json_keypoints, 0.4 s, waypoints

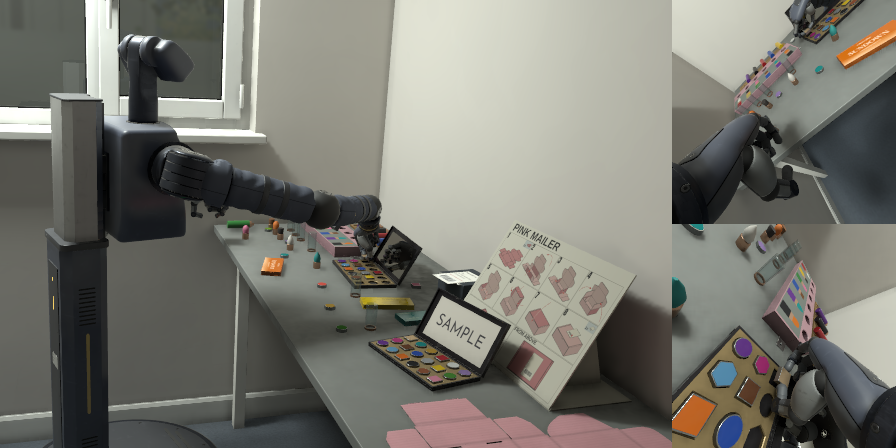R 725 -62 18, 31 -7 -95, 33 94 3, 11, tips 17 29 107, 18 64 108, 6 44 70, -9 41 63, -21 39 56. L 383 323 80, 4 2 -100, -94 34 -3, 22, tips 16 -21 106, 17 -72 108, 6 -43 74, -9 -40 66, -21 -39 59. Base. Camera -599 -1757 659, 56 79 -24, 82 -56 6
{"right": {"points": [688.2, -53.6, 131.9, 719.8, -76.8, 17.5, 729.9, -47.9, 18.5], "thumb": [17.1, 28.6, 106.6], "index": [17.6, 64.3, 107.7], "middle": [6.5, 44.1, 69.7], "ring": [-9.5, 41.0, 62.8], "little": [-21.2, 39.4, 56.5]}, "left": {"points": [377.5, 319.8, 199.7, 363.2, 329.8, 79.1, 402.3, 315.6, 80.5], "thumb": [16.4, -21.1, 106.3], "index": [16.7, -72.1, 107.7], "middle": [6.2, -43.3, 74.2], "ring": [-9.5, -40.1, 65.5], "little": [-21.0, -39.4, 59.1]}, "base": [0.0, 0.0, 0.000]}

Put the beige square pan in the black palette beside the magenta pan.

{"right": {"points": [687.7, -55.9, 127.2, 719.7, -77.9, 12.8, 729.0, -51.2, 13.8], "thumb": [17.1, 29.7, 105.5], "index": [17.5, 62.2, 106.9], "middle": [6.5, 43.6, 70.2], "ring": [-9.6, 40.7, 63.1], "little": [-20.6, 39.4, 57.2]}, "left": {"points": [377.5, 319.6, 199.8, 363.2, 329.6, 79.2, 402.3, 315.4, 80.6], "thumb": [16.3, -21.0, 106.3], "index": [16.7, -72.2, 107.6], "middle": [6.2, -43.3, 74.3], "ring": [-9.5, -40.0, 65.5], "little": [-21.6, -39.5, 58.6]}}
